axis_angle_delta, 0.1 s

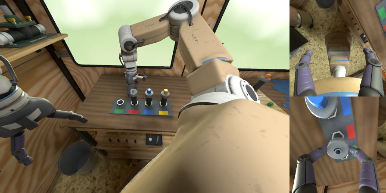R 408 -373 129, 0 0 -100, -28 96 0, 46, tips 0 -31 146, 0 31 146. L 347 -2 253, 0 0 -100, 0 -100 0, 126, tips 0 75 146, 0 -74 147. Base. Head -52 45. Camera 78 -67 541, 43 -56 -71, -79 -62 0

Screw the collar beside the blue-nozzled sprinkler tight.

right position: 0.0 0.1 0.0; rotation: 0.00 0.00 -1.00 29.0; gripper: 3.1; thumb: 0.0 1.7 -0.4; index: 0.0 -2.5 -0.7
left rotation: 0.58 -0.81 0.00 0.1
base: 0.0 0.0 0.0
